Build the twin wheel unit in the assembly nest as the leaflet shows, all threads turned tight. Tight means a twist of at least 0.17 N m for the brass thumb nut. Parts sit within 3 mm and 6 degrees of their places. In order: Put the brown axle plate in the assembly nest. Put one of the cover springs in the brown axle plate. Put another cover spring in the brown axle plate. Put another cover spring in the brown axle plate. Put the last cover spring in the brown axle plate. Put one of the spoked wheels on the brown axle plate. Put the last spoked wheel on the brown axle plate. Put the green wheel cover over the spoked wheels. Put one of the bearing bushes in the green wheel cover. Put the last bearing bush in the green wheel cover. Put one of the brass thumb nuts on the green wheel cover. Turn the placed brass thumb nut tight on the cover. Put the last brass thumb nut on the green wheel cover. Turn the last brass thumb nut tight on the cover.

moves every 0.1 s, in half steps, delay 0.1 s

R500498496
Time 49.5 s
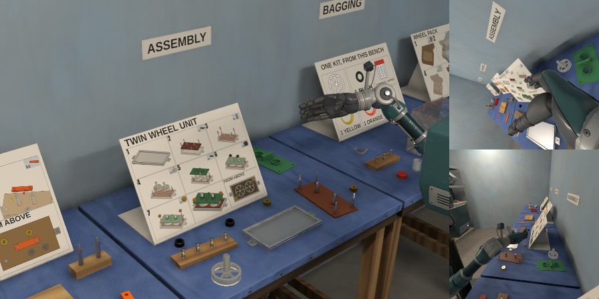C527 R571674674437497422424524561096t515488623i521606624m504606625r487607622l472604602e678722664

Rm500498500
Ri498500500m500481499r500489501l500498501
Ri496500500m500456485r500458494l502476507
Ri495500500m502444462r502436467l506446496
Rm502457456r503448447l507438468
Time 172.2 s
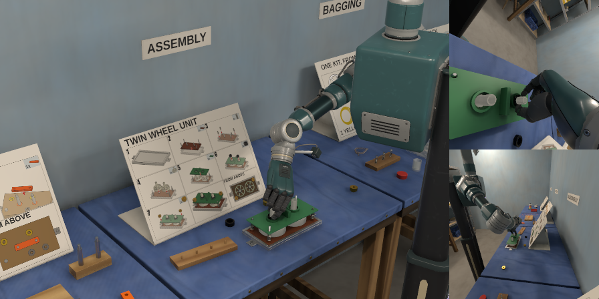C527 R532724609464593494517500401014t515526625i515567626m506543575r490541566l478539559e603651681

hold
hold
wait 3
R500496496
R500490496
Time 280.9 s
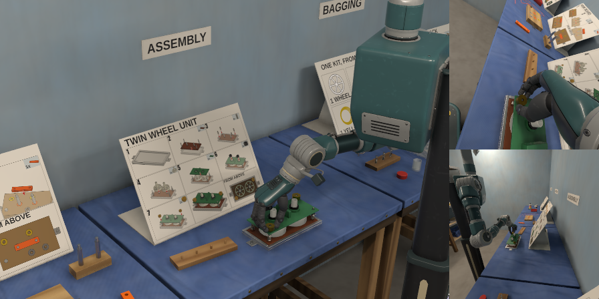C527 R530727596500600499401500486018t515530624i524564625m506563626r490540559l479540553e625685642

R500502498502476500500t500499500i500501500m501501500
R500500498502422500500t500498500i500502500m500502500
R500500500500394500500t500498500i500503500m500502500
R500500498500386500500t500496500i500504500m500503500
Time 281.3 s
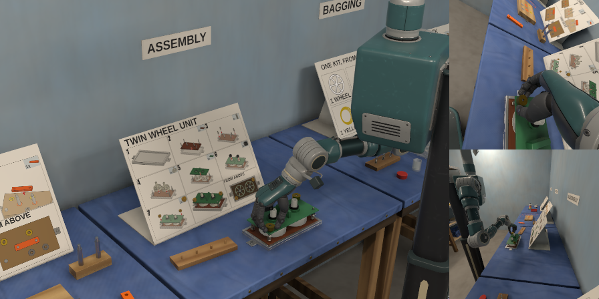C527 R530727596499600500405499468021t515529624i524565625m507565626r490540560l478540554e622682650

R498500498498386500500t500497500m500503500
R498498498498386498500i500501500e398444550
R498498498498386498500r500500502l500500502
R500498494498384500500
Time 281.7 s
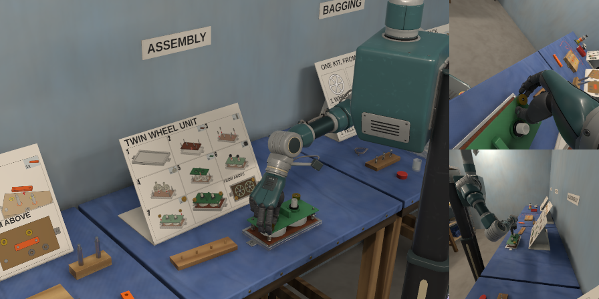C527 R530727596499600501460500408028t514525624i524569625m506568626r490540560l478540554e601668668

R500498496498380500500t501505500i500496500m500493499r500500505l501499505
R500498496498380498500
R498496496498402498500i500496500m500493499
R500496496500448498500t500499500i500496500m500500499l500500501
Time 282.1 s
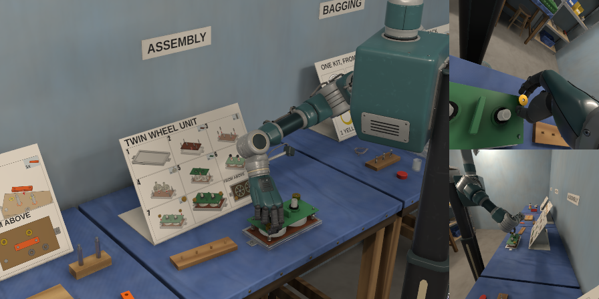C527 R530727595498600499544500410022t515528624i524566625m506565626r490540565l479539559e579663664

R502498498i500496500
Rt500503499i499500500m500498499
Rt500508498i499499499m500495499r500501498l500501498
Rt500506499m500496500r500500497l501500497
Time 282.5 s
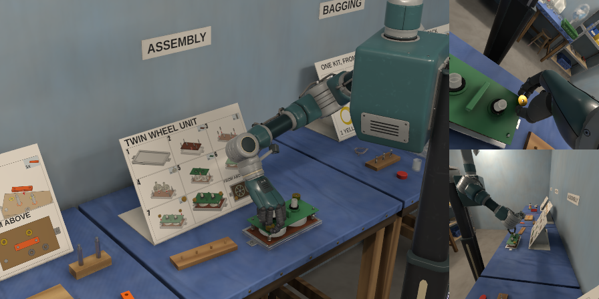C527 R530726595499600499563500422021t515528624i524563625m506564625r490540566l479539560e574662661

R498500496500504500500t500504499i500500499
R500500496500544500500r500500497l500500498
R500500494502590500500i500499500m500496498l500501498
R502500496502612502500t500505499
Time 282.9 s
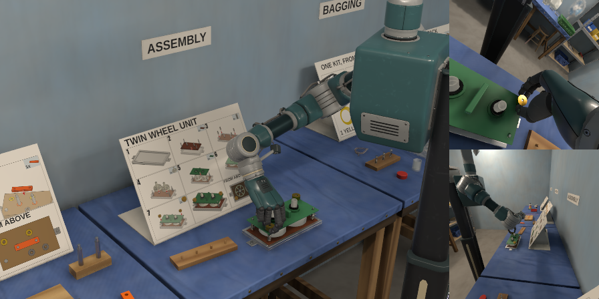C527 R529726595499600499552499415019t515529624i523564625m507563626r490540563l479539557e576663663

R502500498500618502500t501506499i500498500r500501498l500501498
R500500498500616502500t502507499m499496499
R500500498500612500500m499495499r500501498l500501498
R500500496500608502500m499495498r500501498
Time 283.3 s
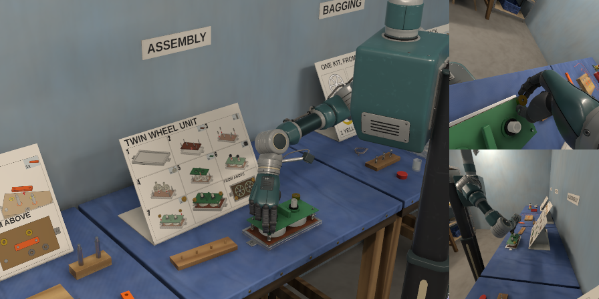C527 R529726595499600500471500404019t514530624i524564625m507564625r490541560l479540554e598666668

R500500496500608502500i499498500m500495498
R500500496502612502500r499501498l500500499e596572403
R500500496502616502500
R502500498502592502500t500503499i500499499m500498499r500500499
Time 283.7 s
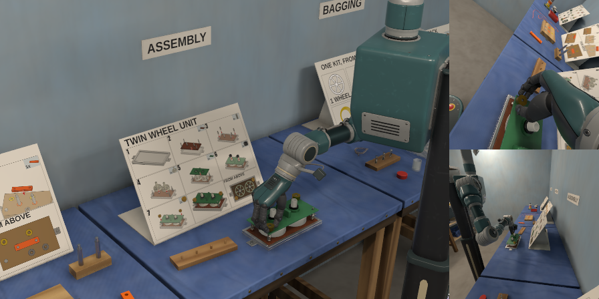C527 R530726595500600499411499455019t515529624i523564625m506563625r490542558l478541553e617678656

R502500498502546500500t500501500i501500500m499500500r501500501l500500501
R500500498502484500500t500499500i500501500m500501500
R500500498502426500500t501498500i500502500m500501500r500500501
R500500500502394500500t501497500i500503500m500502500
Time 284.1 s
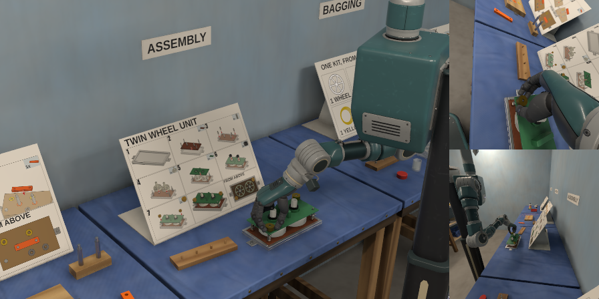C527 R530726595499600499401499487020t515529624i524564625m506564626r491542558l478541553e624684644

R500500500500386500500t500497500i500503500m500502500
R498500498498388498500
R498498498498390498500m500503500r500499503l501499502
R500498498498390500500r500498503l501498503e402458524
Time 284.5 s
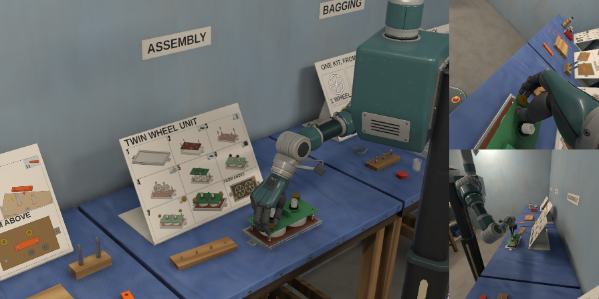C527 R530727595499600500440500420026t515526624i524567625m506566626r490542559l478541553e606669666

R500498498498386500500i500501500r500498504l500500503
R500498496498382500500t500505500i500497500m500495500r500499505l500499505
R500498496498380498500i500496500
R500498494500394498500t500505500m500494500
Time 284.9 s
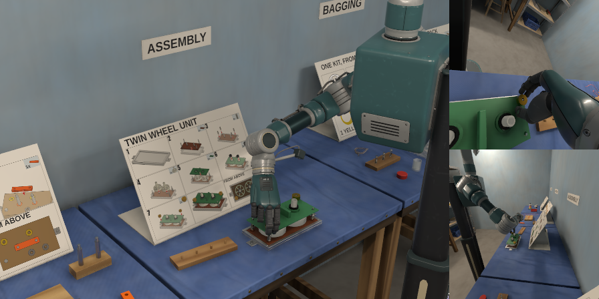C527 R529727595498600500519500402027t515526624i523568625m506568626r490540563l478540557e585662668

R500498496500440498500t500505500i500495500m500499499
R502498498500496498500t500503499i500499500m500498499
R504500498500556500500t500507498i500497499m500497498r500501498l500500498
R502500498500596500500m500496499r500500497l501500497
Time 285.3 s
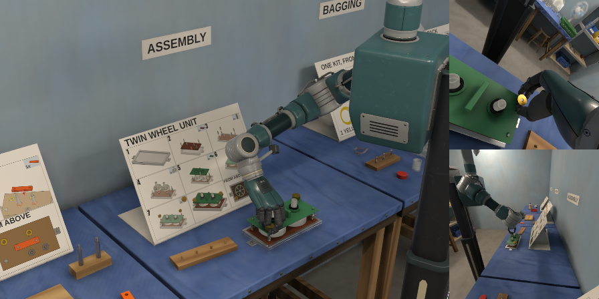C527 R529726595499600499559500419019t515529625i524564626m506564625r490540566l479539560e573661663

R502500498500614500500t502508498i499496499m500495499
R502500498502618500500r500500497l501501497
R502500496500612500500t503507498r500500497
R502500496500606502500l500500498
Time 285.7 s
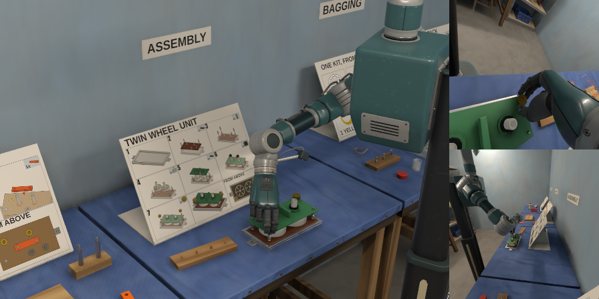C527 R529726595499600500485500401018t514530624i524564625m506563625r491540563l479539557e593664669

R502500496500606502500t504507499r500500497l500500498
R502500496500608502500
R502500496502612502500
R500500494502616500500m500497499r499501499l500501499
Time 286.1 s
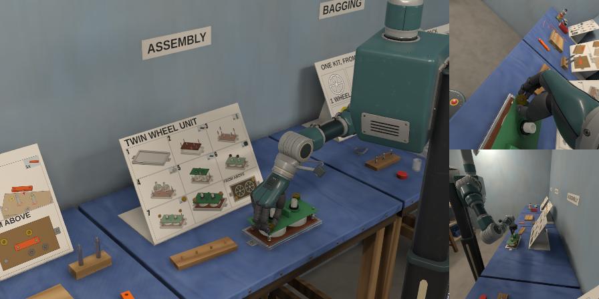C527 R530727596499600499420499440018t514530624i524564626m506562625r491540559l479540554e612673663

R500500496502586500500t501503499i500498499m500499499r500501500
R500500496502536502500t500500499i500501500m500501500r500500501l500500501
R500500496502472502500t500499500m500501500l500499501
R500500496500416500500t501498500i500502500m500502500
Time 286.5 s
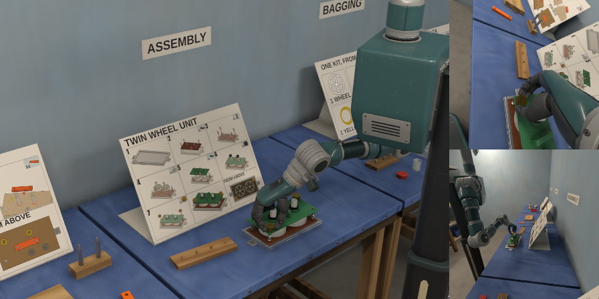C527 R530727596499600500400499494020t514529624i524564625m506563625r490541559l479541553e623684645

R500500500500392498500t501498500i500503500m500502500
R498500502500390500500t500496500i500504500m500503500
R498498498498394500500t500497500m500503500
R498498498498396498500i500501500e406440545
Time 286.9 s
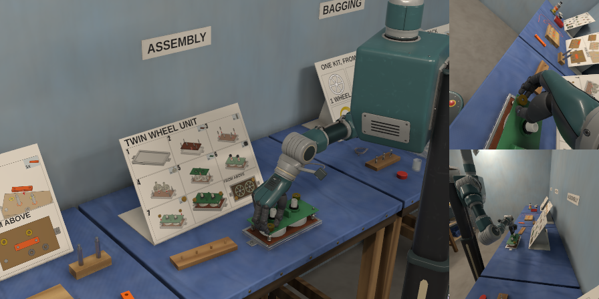C527 R530727595499600501427500431025t515527624i524567625m506566626r491540560l478540554e609671665

R500498498498394498500r500500501l501500501
R500498496498388500500r500500502l500500502
R498498496498382500500t500505500i500496500m500495500r499500506l500499505
R498498494498380498500i500495500
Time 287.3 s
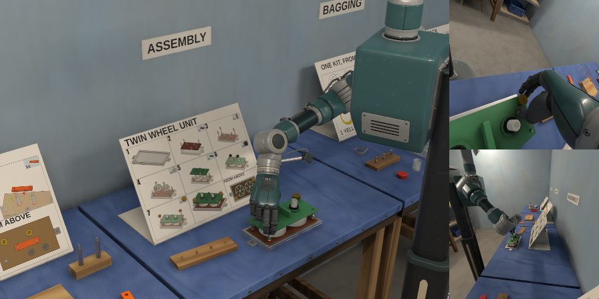C527 R530727595498600500497500400028t514525624i524569625m506568626r491540561l479540555e589661670

R500498494500394498500t500505500i500495500m501499500
R500498496500440498500t500505500i500495500
R502498498500480498500t500502499i500499499m500498499
Rt501506498i499496498m500494498r500500499l501501499
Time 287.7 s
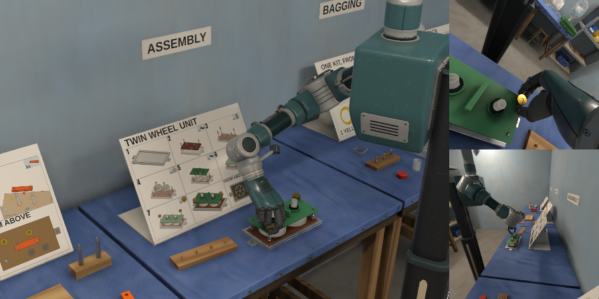C527 R529727595499600499562500422021t515529625i524565626m507566626r490540566l478539559e571659663

Rt502507498r500500497l501501497
Rm500496499
R500500496500502500500t502507498r500500497
R500500496500536500500t502511497i499495499m499495498r500500497l501500498
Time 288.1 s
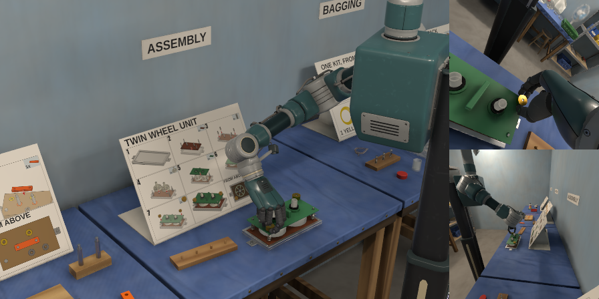C527 R530727595499600499563500423019t514530624i524564625m507564625r490540563l479540557e571659662

R500498496502582500500l501501498
R502498496500610500500r500500497l500501498
R504500496500618502500t504511497m500496499r500501497l500500498
R502498496500614502500l500500498
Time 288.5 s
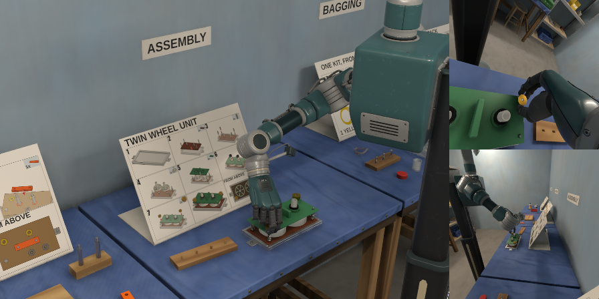C527 R529727595499600500519500402018t513530624i524563625m506562625r490540560l479540555e583661668

R500498496500606502500r500501497l500501498
R500498496500602500500m500494498l500501498
R500498496500604502500
R498500496500606502500r500501499l500501499
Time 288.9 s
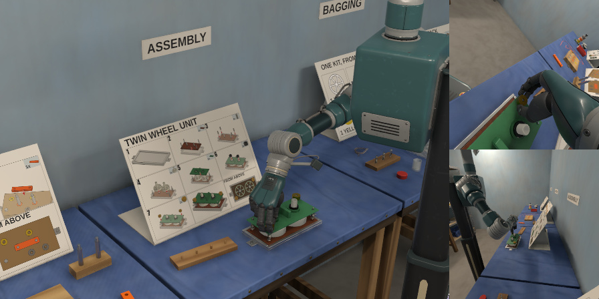C527 R530727595500600500443500418017t513531624i523563625m506564625r490541557l478541552e603666669

R500500496500612502500
R500498498502610502500t505508498i500497499m500495498
R500498496502570502500t502503500i500499500m500499500l500499500
R500498498502518500500t500499500i499500500m500501500r500499500
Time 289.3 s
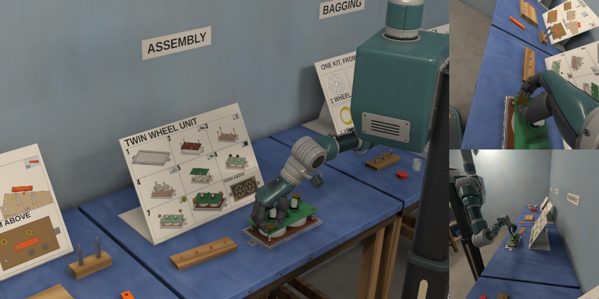C527 R530727595500600499401499483017t513531624i524563625m506563625r490542556l478542551e620681650

R498500498502454500500t500499500i499501500m500501500
R498500498502406500500t500498500i500502500m500502500
R500500502500390500500t500498500i500503500m500503500
R500500502498392500500t500498500
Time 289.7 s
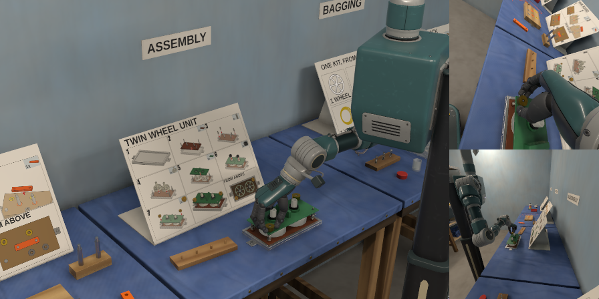C527 R530727595499600500408499460021t512528624i523564625m506566626r490541556l478541551e616677657

R500498500498394500500m500502500r500500501l501500501
R498498498498396500500t501499500i500501500r500499502e403442536
R498498498498394498500t502499500i500501500r500501504l501499505
R500498496498390498500r500500504
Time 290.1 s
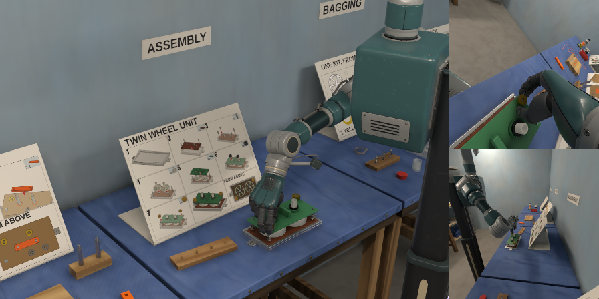C527 R529727595498600500464500407026t512527624i523567625m506568626r490541557l478541552e596662672

R500498496498386500500t502504500i500496500m500494499r500500508l501498507
R500498494498382500500r500499506
R500496494500404498500m500494499
R500496496500452498500t500499500i501500500m500499500
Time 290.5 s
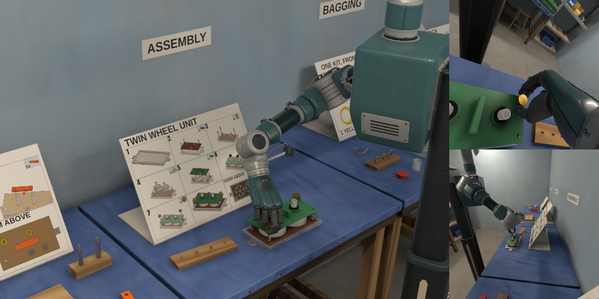C527 R530727595498600499545500410021t515529624i523565625m506565625r490540565l479539559e576658666

R502498498500506498500t500504499i500498499l500501499
R504500500500556500500t500508498i499496499m500498499r500500497l500500498
R502500500500586500500t501511497i499495498m500496498l501500497
R502500498500598500500r500500497l501500497
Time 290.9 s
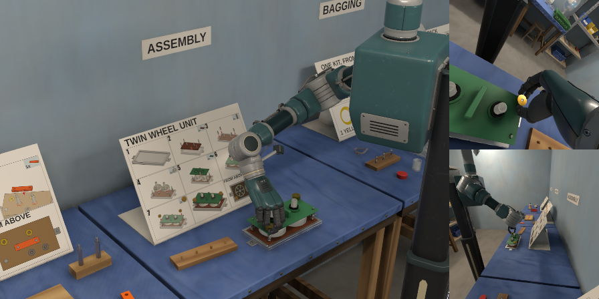C527 R529727595499600499547500412020t514529624i524564625m506564625r490540565l479539559e575658666

R500498496500580500500t501505499i500498500m500497499r500500499l500500499
R500498496500540500500t501499500i500501500m500499500r500500502l500500501
R498500496500492500500t502498501i500502501m499500500r500500502
R498500496500444502500t502497500i500503500m500501500
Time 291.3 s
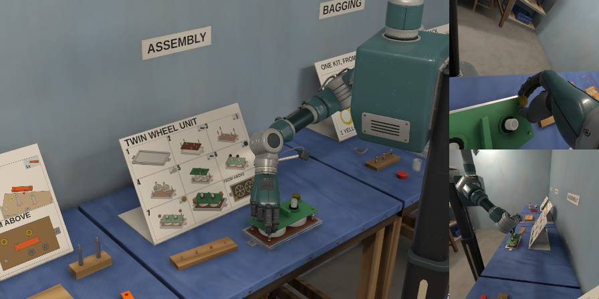C527 R530726595499600499496499400019t512530624i524563625m507565626r490540563l479539557e588660671

R498500496500414502500t501497500i500503500m500502500l500500501e422484476
R500500496500402500500
R500498498500418498500t500499500i500502500m500503500r500500501
R502498498500458498500t501500500l500500501
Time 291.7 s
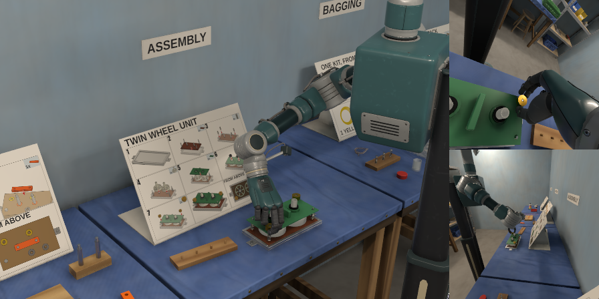C527 R529727595498600499548500412025t514526624i524566625m506567626r490540565l479539559e574658666

R502498498500488500500
Rt501499501
hold
R500500496502500500500i500501501r500500501
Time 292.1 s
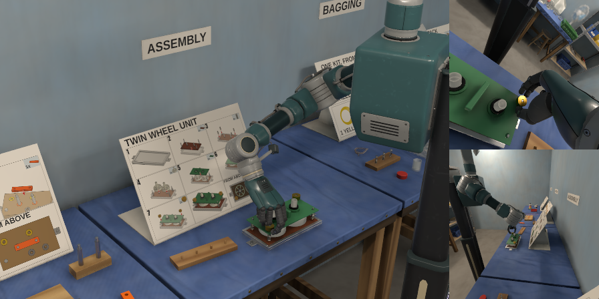C527 R530726595499600498564499423027t514526624i524567625m506569626r490540565l479539559e570657663

R500500496t501503500i500499501m500497500
R500500496t501506500i500496500m500494500
Rt500506500i500494500
R500502496500502500500t500501500i500493500m500494500
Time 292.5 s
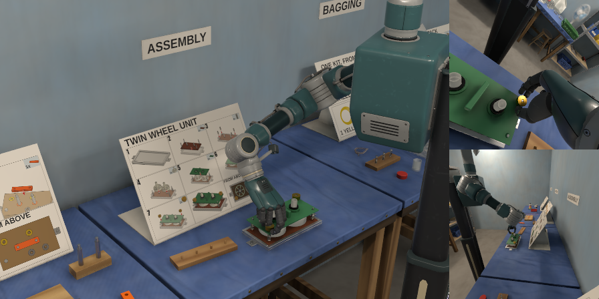C527 R530726595499600499564500423024t515527625i524567626m506566626r490540566l479539559e570657663

Ri500494500m500494500
Rt501507498i499497499m500497499
R500500498500504500500t502520494i499494497m500494496r500500498l500501498
R500500498500522500500t503531489i498489495m499490494r500500497l501500497
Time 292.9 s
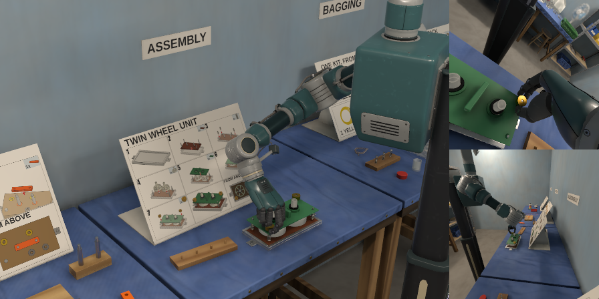C527 R530727594499600499563500422019t515527625i524561626m506561626r490540566l479539559e570657663

R500500498500542500500t504532488i498487495m499487494
R502500498500554500500i497486495m499486494r500500497l501501497
R500500496500556500500r500500497l501500497
R500500496500554500500t509529489
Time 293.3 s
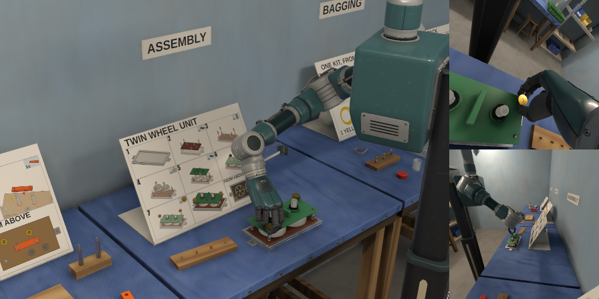C527 R529727595499600499540500409015t511532624i525562625m506562625r491540563l479539556e576659666

R502500496500554500500i497486495r500500497l500500498e544500522
R502500496500556500500t512529488l500500498
R502500496500554500500
R500500496500534502500t514529488r499501498l500501498
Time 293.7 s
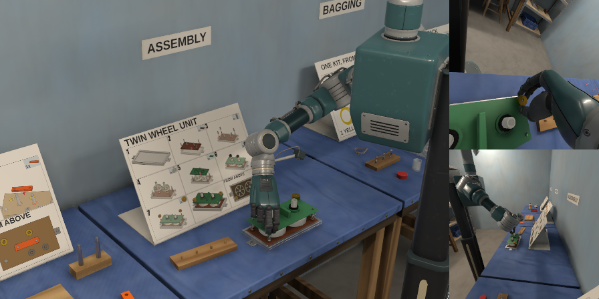C527 R529727595499600499501499400014t508532624i524561625m506562625r491540560l479540553e586659671

R500500496500514502500
Rt515529488m499485493r500501498
hold
Rt513524491i497489496m499488494r500501499l500501500
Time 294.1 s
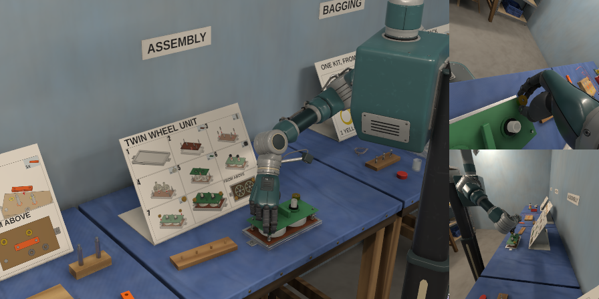C527 R529727595499600499485499401015t509532624i524561625m506562625r490541557l479541552e590660672

Rt505510498i499496499m500496499
Rt499500500i500501500m500501500r499500501l500500501
R500498498t499499500m501502500r500499501l500499500
Rt500499500i500502500m500502500
Rt501499500i500502500m500502500
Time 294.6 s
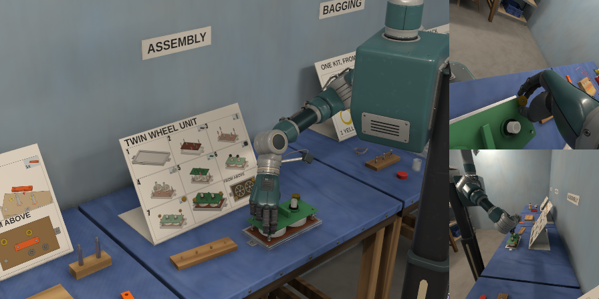C527 R529727595499600499485499401019t508529624i525562625m506563625r490541558l478541552e590660672

R500500498t501495500i500505500m500505500r500500501l501500501
Rt504493500i499508500m500506500r500500502l501498502
Rt505495500i499506500m500504500r500501505l501499505
Rt505498500i499503500r500500504l500499504
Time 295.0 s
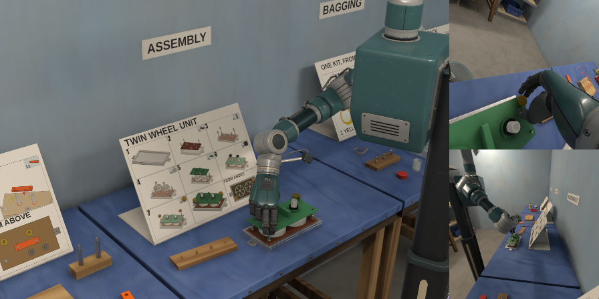C527 R529727595499600499485499401030t510524624i524569625m506569625r490540559l479539553e590660672

hold
Rt502501500r500500502l500500502
Rr500500502
Rl500500502
Rr500500502l500500502
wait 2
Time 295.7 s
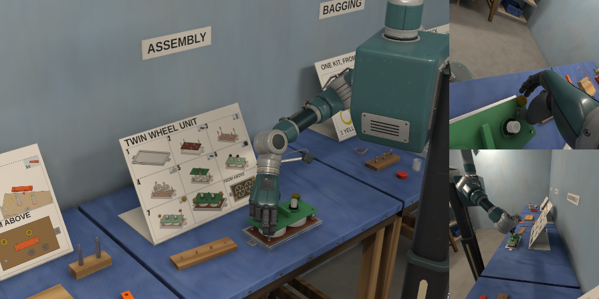C527 R529727595499600499485499401031t515524624i523570625m506570625r490541565l478539559e590660672

hold
hold
R502498498
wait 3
R500500498502454500500t500501500m500499500
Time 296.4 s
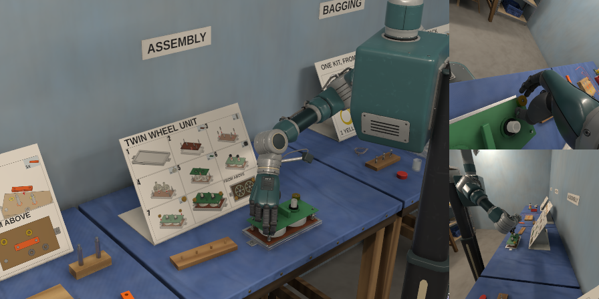C527 R530726595499600499485499401031t515524624i523570625m506570625r490541566l478539559e590660672

R500500498502406500500t501507499i500497500m500497499l500500499
R496500496500388500500t500501500i500498500m500499500l501500500
R498500496500394498500t501505499i500498499m500497499
R500498498500432498500t500498500i501500500m500501500l500500501
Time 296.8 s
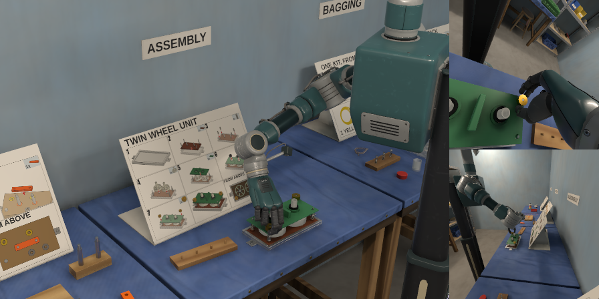C527 R529727595498600499547500412026t515527624i523568625m506568625r490541566l479539559e577658667

hold
R504498498500496500500i500501501
hold
Rt500501500i499498500m500498500
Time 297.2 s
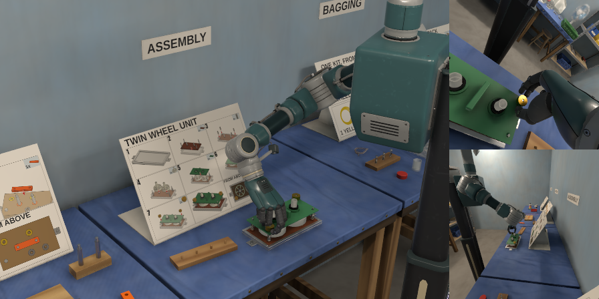C527 R530726595499600499563500423028t515526624i524569626m506569625r490541566l478539560e570657663

Rt500503501i500494500m500496501
R500500496
Rt500504500i500495500m500495500
R502500496500502500500t500505500i500494500m500494500
